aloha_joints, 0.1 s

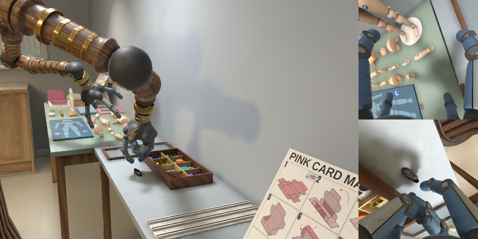R joints 40 68 -115 109 70 -62 -31, 513 -16 63, -9 27 -96, -25 92 29, 0, tips 0 35 114, 19 0 179, 0 -8 139, -19 0 179. L joints 107 69 -129 144 8 -81 165, 447 467 180, 52 35 -78, 45 -89 -10, 195, tips 0 110 179, 110 0 179, 0 -110 179, -110 0 179. Torso joints 461. Base. Camera 278 -1301 500, 30 93 -21, 95 -31 0
[1.869, 1.204, -2.257, 2.515, 0.134, -1.417, 2.881, 1.00, 0.000, 0.110, 0.179, 0.110, 0.000, 0.179, 0.000, -0.110, 0.179, -0.110, 0.000, 0.179, 0.697, 1.184, -1.999, 1.904, 1.217, -1.080, -0.539, 0.00, 0.000, 0.035, 0.114, 0.019, 0.000, 0.179, 0.000, -0.008, 0.139, -0.019, 0.000, 0.179, 0.461, 0.000, 0.000, 0.000]

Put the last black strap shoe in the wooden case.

[1.869, 1.204, -2.257, 2.515, 0.134, -1.417, 2.881, 1.00, 0.000, 0.110, 0.179, 0.110, 0.000, 0.179, 0.000, -0.110, 0.179, -0.110, 0.000, 0.179, 0.699, 1.182, -2.001, 1.899, 1.221, -1.076, -0.551, 0.00, 0.000, 0.034, 0.121, 0.019, 0.000, 0.179, 0.000, -0.016, 0.128, -0.019, 0.000, 0.179, 0.461, 0.000, 0.000, 0.000]
